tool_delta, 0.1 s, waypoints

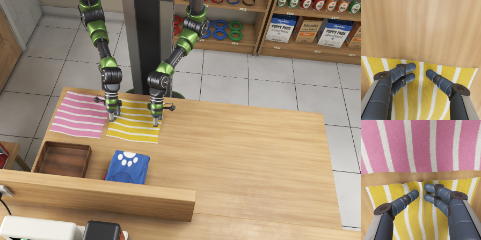R -272 1341 914, 0 100 3, 11 -3 99, 9, tips 0 -12 142, 12 15 144, -12 13 144. L -64 1339 890, 0 100 2, -11 3 -99, 20, tips 0 19 144, 12 -19 146, -12 -18 146. Base. Camera 1356, 3 83 56, 100 -4 0

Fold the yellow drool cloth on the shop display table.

R500500500500500500491t500512494i500489497m500490497 L500498504501500500485t500489496i500509497m500508497 B500500500
